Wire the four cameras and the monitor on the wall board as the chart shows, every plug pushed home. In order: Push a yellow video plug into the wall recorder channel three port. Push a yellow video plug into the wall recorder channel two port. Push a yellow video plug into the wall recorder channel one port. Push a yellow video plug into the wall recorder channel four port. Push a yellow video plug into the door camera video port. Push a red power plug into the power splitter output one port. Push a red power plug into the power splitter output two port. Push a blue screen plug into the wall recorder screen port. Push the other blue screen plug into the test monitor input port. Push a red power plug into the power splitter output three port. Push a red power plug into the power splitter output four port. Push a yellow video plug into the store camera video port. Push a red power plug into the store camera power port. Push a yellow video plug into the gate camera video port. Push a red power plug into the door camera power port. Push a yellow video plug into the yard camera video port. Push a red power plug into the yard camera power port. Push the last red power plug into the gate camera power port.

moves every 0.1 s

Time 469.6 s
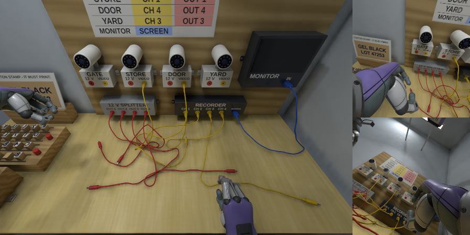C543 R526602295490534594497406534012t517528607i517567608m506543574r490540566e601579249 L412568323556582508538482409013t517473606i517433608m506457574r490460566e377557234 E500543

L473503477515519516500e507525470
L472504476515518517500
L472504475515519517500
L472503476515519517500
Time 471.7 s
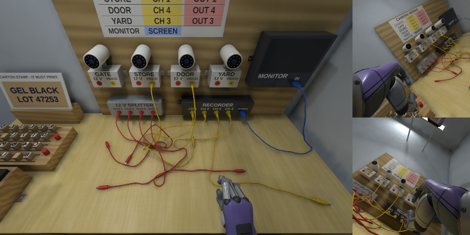C543 R526602295490534594497406534012t517528607i517567608m506543574r490540566e600579249 L382572299514593535467538413013t517473606i517433608m506457574r490460566e390580210 E500543

B500532500
B500534500
B500535500
B500535501
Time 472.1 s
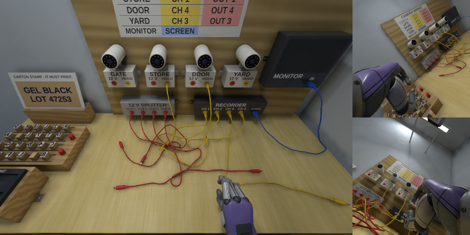C543 R526602295490534594497406534012t517528607i517567608m506543574r490540566e601579249 L382572299514593535467538413013t517473606i517433608m506457574r490460566e391580210 E500543

B500535501
B500534500
B500532500
B500530500
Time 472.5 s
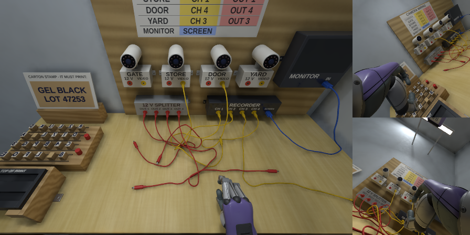C543 R526602295491534594497406534012t517528607i517567608m506543574r490540566e601579249 L382572299514593535467538413013t517473606i517433608m506457574r490460566e391580210 E500543

B500526500
B500520500
B499515500
B499510500
